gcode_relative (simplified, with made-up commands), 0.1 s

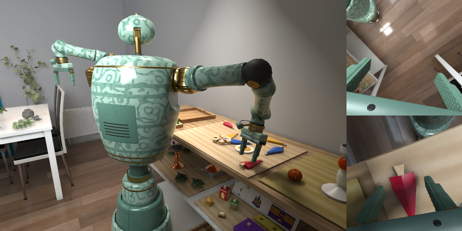R 89 -516 923, -16 17 -97, 71 70 1, 68. L 165 580 1200, 0 0 -100, 0 100 0, 110. Base. Camera -845 -490 1372, 90 32 -28, 33 -94 0

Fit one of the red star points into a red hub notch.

G4 P0
